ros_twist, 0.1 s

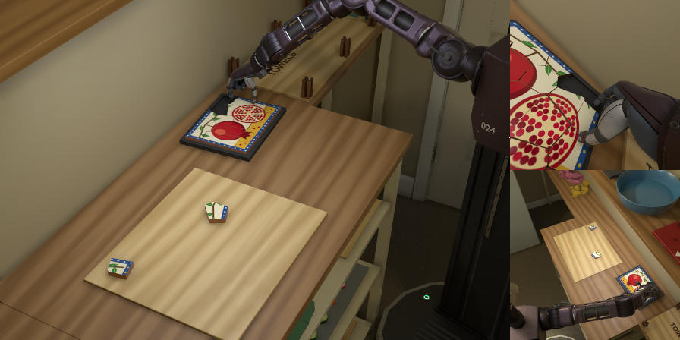R 211 -724 39, 0 1 -100, 33 -95 -1, 36, tips 13 6 105, 13 73 105, 6 37 61, -8 35 53, -18 33 47. Base. Camera 1482 538 1138, -58 -55 -60, -69 72 1

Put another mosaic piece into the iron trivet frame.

twist: {linear: {x: 0.011, y: 0.011, z: 0.059}, angular: {x: 0.00, y: 0.00, z: 0.00}}
gripper: {position: 0.038}
thumb: {thumb_x: 0.000, thumb_y: -0.026, thumb_z: 0.000}
index: {index_x: 0.000, index_y: 0.018, index_z: 0.000}
middle: {middle_x: 0.000, middle_y: 0.000, middle_z: 0.000}
ring: {ring_x: 0.000, ring_y: 0.000, ring_z: 0.000}
little: {little_x: 0.000, little_y: 0.000, little_z: 0.000}
cmd_vel: {linear: {x: 0.000, y: 0.000}, angular: {z: 0.00}}
